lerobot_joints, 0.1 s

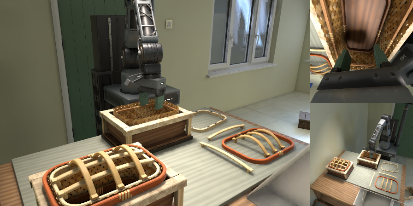R joints 20 12 127 0 40 -128, 390 -117 150, 0 0 -100, -95 -31 0, 61. Torso joints 508. Base. Camera 1131 -598 455, -79 53 -32, 56 83 0
{"j1.pos": 19.6, "j2.pos": 12.4, "j3.pos": 126.9, "j4.pos": 0.1, "j5.pos": 40.5, "j6.pos": -127.7, "grip.pos": 65, "t1.pos": 508.0, "forward.pos": 0.0, "left.pos": 0.0, "turn_left.pos": 0.0}

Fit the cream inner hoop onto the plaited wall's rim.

{"j1.pos": 14.2, "j2.pos": 7.5, "j3.pos": 125.2, "j4.pos": 0.1, "j5.pos": 47.1, "j6.pos": -121.8, "grip.pos": 30, "t1.pos": 508.0, "forward.pos": 0.0, "left.pos": 0.0, "turn_left.pos": 0.0}
